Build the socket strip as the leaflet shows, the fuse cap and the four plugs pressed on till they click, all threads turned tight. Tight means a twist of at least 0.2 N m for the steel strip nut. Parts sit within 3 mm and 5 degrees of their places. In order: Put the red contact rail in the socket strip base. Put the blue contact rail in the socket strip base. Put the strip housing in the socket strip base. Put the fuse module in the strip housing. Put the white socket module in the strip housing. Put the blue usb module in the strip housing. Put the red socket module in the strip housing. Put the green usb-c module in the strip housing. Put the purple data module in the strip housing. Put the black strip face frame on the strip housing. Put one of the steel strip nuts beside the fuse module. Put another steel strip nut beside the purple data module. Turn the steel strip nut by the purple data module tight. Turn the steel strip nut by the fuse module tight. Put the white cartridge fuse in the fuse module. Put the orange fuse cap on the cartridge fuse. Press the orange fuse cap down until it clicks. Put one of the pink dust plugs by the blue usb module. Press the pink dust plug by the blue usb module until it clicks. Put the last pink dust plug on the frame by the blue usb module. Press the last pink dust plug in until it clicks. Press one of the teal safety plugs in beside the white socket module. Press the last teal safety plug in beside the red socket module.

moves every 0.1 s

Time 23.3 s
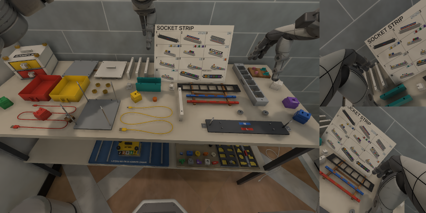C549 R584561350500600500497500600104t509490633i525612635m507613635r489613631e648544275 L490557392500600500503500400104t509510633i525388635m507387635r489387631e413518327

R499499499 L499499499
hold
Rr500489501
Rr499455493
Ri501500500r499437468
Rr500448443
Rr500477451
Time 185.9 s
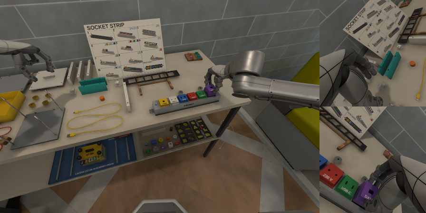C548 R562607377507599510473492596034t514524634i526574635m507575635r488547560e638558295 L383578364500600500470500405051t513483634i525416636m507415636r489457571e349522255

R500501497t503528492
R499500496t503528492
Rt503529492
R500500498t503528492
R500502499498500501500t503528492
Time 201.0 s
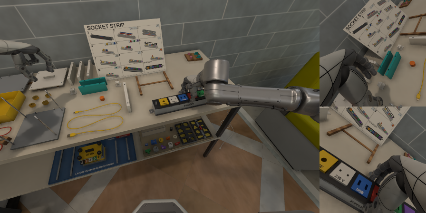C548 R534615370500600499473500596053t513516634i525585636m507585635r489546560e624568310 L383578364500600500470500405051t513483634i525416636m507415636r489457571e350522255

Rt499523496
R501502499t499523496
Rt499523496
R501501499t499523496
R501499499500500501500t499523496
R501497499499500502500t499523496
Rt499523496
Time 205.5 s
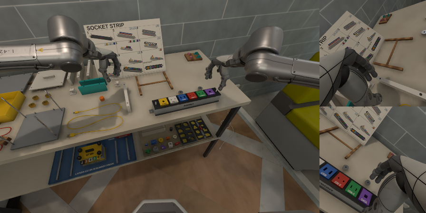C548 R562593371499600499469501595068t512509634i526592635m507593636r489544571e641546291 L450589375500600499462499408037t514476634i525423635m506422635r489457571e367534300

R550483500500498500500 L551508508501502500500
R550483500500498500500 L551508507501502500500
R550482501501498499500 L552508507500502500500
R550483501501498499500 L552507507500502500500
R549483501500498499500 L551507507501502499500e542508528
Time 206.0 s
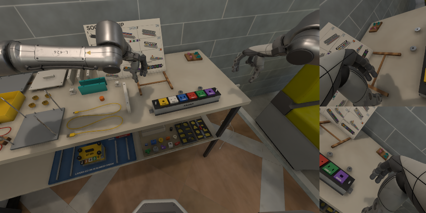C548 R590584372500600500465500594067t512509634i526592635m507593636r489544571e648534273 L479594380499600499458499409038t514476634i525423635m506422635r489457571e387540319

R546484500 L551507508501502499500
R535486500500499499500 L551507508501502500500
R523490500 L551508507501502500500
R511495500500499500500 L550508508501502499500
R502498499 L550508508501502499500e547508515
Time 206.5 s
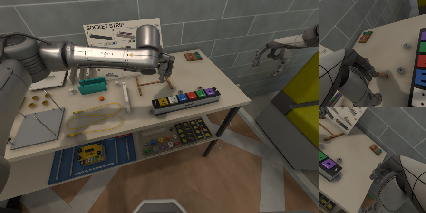C548 R607578372500600500463500593067t512509634i526592635m507593636r489544571e648529266 L508598385499600499455499411038t514476634i525423635m506422635r489457571e412545331

L549509507501502499500e548507513
L545511506501502499500
L529519504
L513525502
L502525500
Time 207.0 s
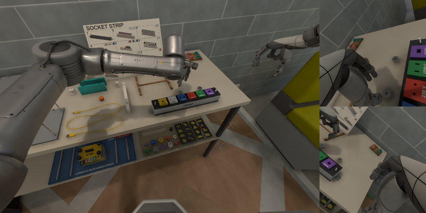C549 R607578372500600500462500593067t512509634i526592635m507593636r489544571e648529266 L527606388499600500452499412038t514476634i525423635m506422635r489457571e431551335

L498519499
L498510499
hold
hold
hold
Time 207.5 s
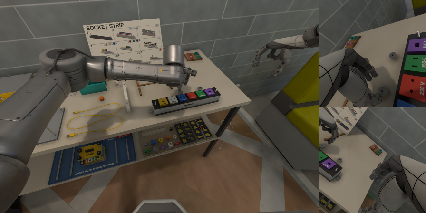C549 R607578372500600500462500593067t512509634i526592635m507593636r489544571e648529266 L528614388500600500452500412038t514476634i525423635m506422635r489457571e431555334

hold
hold
R498498499 L498499499
R497498498 L497499499
hold
hold
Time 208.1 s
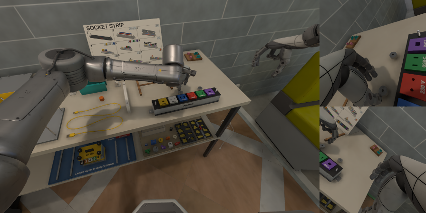C549 R607578372500600500462500593067t512509634i526592635m507593636r489544571e648529266 L527614388500600500452500412038t514476634i525423635m506422635r489457571e431555334

hold
R499499499 L499507499
L499515499500501500500
L499518499e505509500
L500517499
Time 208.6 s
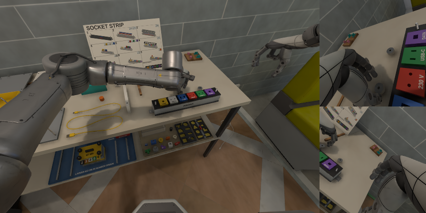C549 R607578372500600500462500593067t512509634i526592635m507593636r489544571e648529266 L528620388500600500452500413038t514476634i525423635m506422635r489457571e431558334

L500515498500500500500
L499513498
L498507499
hold
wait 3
Rt500502500i500498500m500498500 Lt500498500i500501500m500502500
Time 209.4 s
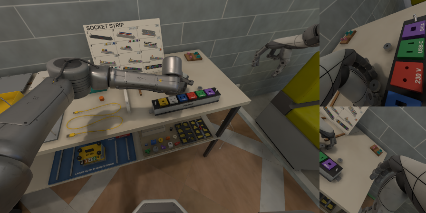C549 R607578372500600500462500593067t512509634i526592635m507593636r489544571e648529266 L527625388500600500452500412038t514476634i525423635m506422635r489457571e432562334

Rt501505500i500495500m500495500 Lt501495500i500504500m500505500
Rt501508500i500492500m500492500 Lt501495500m500505500
Rt502510500i500490500m500490500 Lt501495500i500504500m500505500
Rt501506500i500494500m500497500 Lt501496500i500504500m500505500
Rt500504500i500498500m500498499 Lt501496500i500504500m500505500
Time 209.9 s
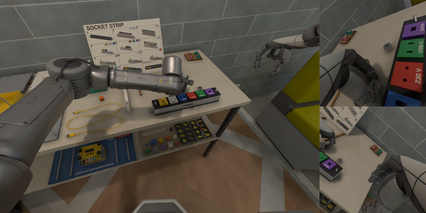C549 R606578372500600500462500593047t514520634i525582635m506583636r489544571e648529266 L527625388500600500452500412023t515469634i525429635m506430636r489457571e432562334

Rt500499500i500499500m500498500 Li500504500m500505500
Rt500502500i500496500m500495500 Lt500499500i500504500m500502500
Rt501504500 Lt500501500i500504500m500500499
Ri500498500m500499500 Li500504500
Rt500501500i500499500m500499500 Lt501495499i500500499m500503499r500500499
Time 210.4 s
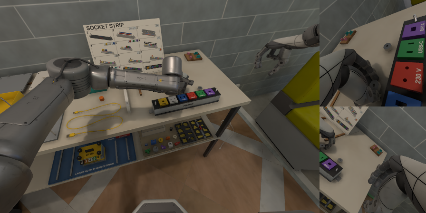C549 R607578372500600500462500593039t514523634i525578635m506579635r489544571e648529266 L527625388500600500452500412021t515470634i526434635m506432635r489457571e432562334

Lt501489498i500501499m500505499r500500497
R497499500t500504499i500497499m500497499 L499497499t501493499i500499500m500503500
R490503503500497500500t500501500i501500500m500499500 L499489499t500494499i500502500m500504499r500500497
R481507507500493500500i500501500 L499479499t500494498i499503499m500506498r500500497
R470512513500489499500e494513527 L499468499t500493498r500500497
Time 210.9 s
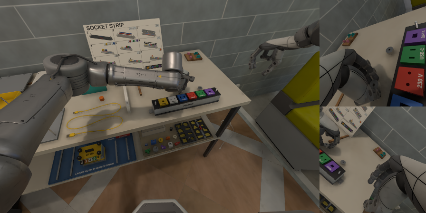C548 R601580375500600500456500590037t514524634i526577635m506577635r489544571e648531270 L527619388500600500452500412019t516467634i525433635m507432636r489457567e431559334

R461516517500486499500e490519537 L499461499t501492498i499504499m500507498r500500497
R457518519500484500500e487523540 L500457499t501492498i500503500m500506498r500499497
R456519519501483501500 L499457499
R456518519501483500500e490514522 L499456499t501491498r500499498e502472500
R456519519500484500500e477523541 L499457498e503471500
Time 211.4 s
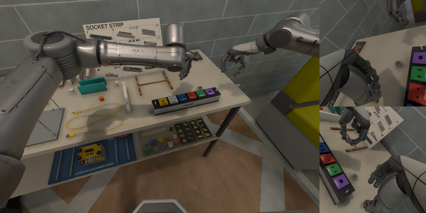C549 R578591385500600500430500572038t514524634i525578635m506577635r489544571e640540289 L528596388500600500452500413018t516467634i526434635m507433636r489455563e430544334

R456518520500483500500 L499457498t501491498r500499498
R457520520500483500500 L499458499t501492498
R460521518501485500500 L500458499t501492498r500499499
R465522515501488500500 L499459499t501492498
R478524508501492500500 L499466498
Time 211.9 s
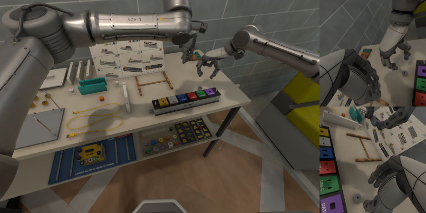C549 R558602395500600499414501551038t514524634i525578635m506577635r489544571e626554309 L528575388500600500452500413018t516467634i526434635m507433636r489454561e431531333

R490525502 L499476498
R497523499500499500500 L500487499e505491499
R500518499
R499510499 L498499499
hold
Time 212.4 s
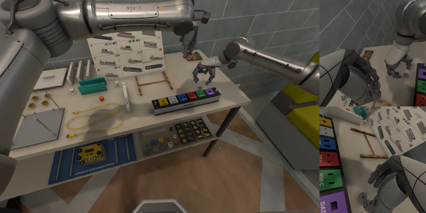C549 R556614396500600499412501548038t514524634i525578635m506577635r489544571e623560311 L528569388500600500452500412018t516467634i526434635m507433636r489454561e431527332

hold
hold
hold
hold
R500499499 L500499499
R500499499 Lt501492498m500507497
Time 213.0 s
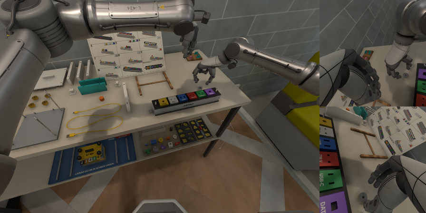C549 R556614396500600499412501548038t514524634i525578635m506577635r489544571e623560311 L528569388500600500452500413018t516467634i526434635m507433636r489454561e432527332

hold
hold
R499506499501500500500
R499514499
R499518499
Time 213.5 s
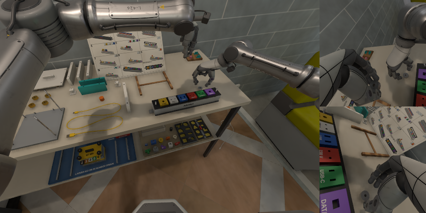C549 R556618396500600500412500548038t514524634i525578635m506577635r489544571e623562311 L528569388500600500452500413018t516468634i526434635m507433636r489454561e432527333

R499518499e496507502
R499515499
R499512498
R499507498
hold
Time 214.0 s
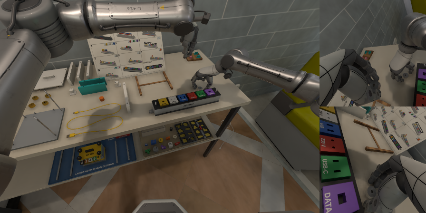C549 R556625396500600500412500548038t514524634i525578635m506577635r489544571e623565310 L528569388500600500452500413018t516468634i526434635m507433636r489454561e432527333

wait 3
Rt500503500i500497500m500497500
Rt501505500i500496500m500495500
Ri500496500m500495500
Rt501504500i500496500m500495500
Rt501503500i500496500m500495500
Rt501503500i500496500m500495500
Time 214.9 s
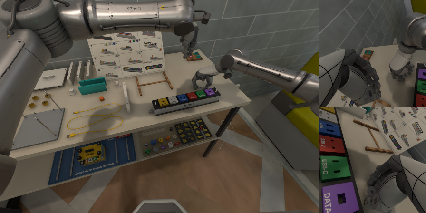C549 R556625396500600500412500548025t515530634i525572635m506570635r489544571e623565310 L528569388500600500452500413018t516468634i526434635m507433636r489454561e432527333

Rt501504500i500496500m500495500
Rt500501500i500496500m500498500
Rt500499500i500496500m500500499
Ri500495500
Ri500495500
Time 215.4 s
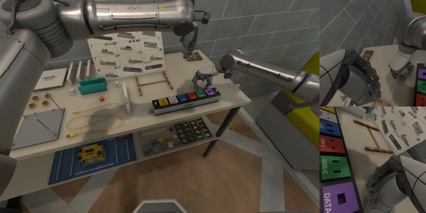C549 R556625396500600500412500548021t515530634i526566635m506568635r489544571e623565310 L528569388500600500452500413018t516468634i526434635m507433636r489454561e432527333

Ri500497500
Rt501506499i500500499m500499500
Rt501508498i500500499m500498499r500500497
R499495499t501507499
R499487499t500505499i499497499m500497499r500500497
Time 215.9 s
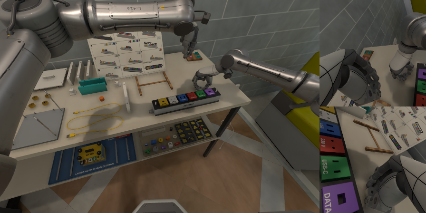C549 R556625396500600500412500548019t516532634i526565635m506568635r489544569e623565310 L528569388500600500452500413018t516468634i526434635m507433636r489454561e432527332

R499477499t500506499i499496499m500496499r500500497
R499468498t500507498r500500497
R499464498t500507498r500501497
R499463499t500508498m500496499r500501497
R499468499t500508499i499496499r500501497
